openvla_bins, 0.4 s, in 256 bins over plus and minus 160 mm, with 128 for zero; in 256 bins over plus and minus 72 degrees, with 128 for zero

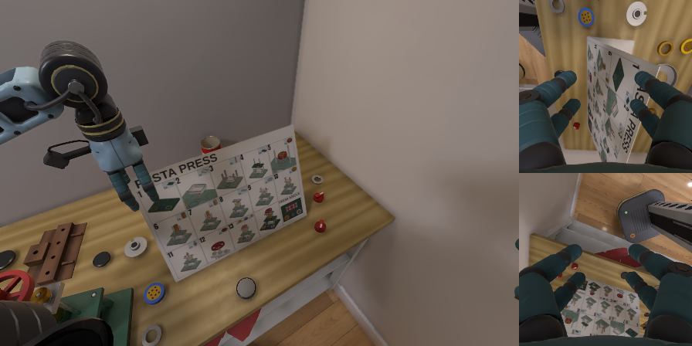R 301 107 234, 0 70 72, -62 57 -55, 50, tips 19 -33 131, 19 33 131, -19 32 131, -19 -33 131. L -239 27 452, 0 70 72, -55 -60 58, 62, tips 19 39 131, 19 -39 131, -19 -39 131, -19 39 131. Base. Head 17 46. Camera 668, 0 -70 -72

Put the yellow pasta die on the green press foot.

128 128 128 128 128 128 114 128 128 128 128 128 128 128 128 128 128 128 128 128 128 128 128 128 128 143 128 128 128 128 128 128 128 128 128 128 128 128 128 136 117 128 128
